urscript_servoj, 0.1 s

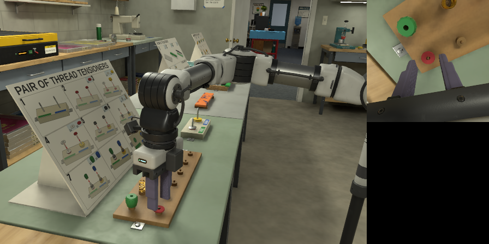R joints 29 95 -92 89 -85 88 -88, 783 155 46, 0 1 -100, -54 -84 -1, 36. Torso joints 563. Camera 781 711 399, -7 -94 -32, -100 7 3
servoj([0.4977, 1.6643, -1.6016, 1.5456, -1.4763, 1.5369, -1.5299])
rq_move(171)
set_torso([0.563])

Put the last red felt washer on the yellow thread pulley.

servoj([0.4989, 1.6518, -1.6136, 1.5483, -1.4880, 1.5246, -1.5294])
